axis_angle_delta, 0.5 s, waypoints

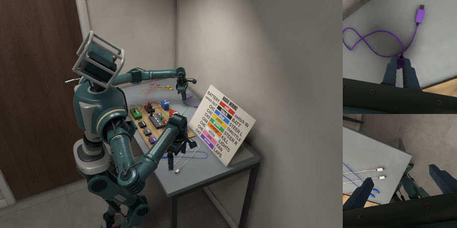R 259 -417 205, -1 1 -100, -81 -58 0, 110. L 650 253 56, 17 3 -99, -66 -74 -13, 13. Base. Camera -169 -1259 1109, 35 74 -57, 90 -43 -1

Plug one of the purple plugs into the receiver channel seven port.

right position: 0.0 0.0 0.0
left position: 0.2 0.3 -0.2; rotation: 0.26 0.03 -0.96 14.8; gripper: 0.0
